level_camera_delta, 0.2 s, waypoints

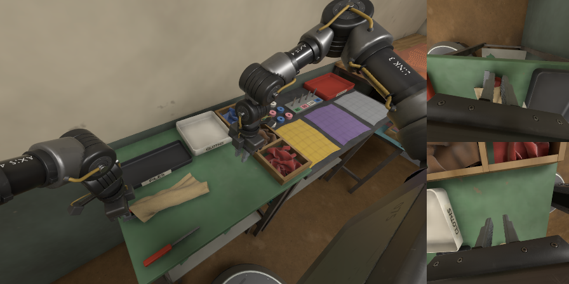R 122 529 421, 0 100 0, 63 0 -78, 22. L -241 589 240, 0 100 0, -40 0 92, 14. Base. Camera 615, 3 74 67, 100 -5 0

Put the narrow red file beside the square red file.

R500500500 L498495489500491500493 B500500500
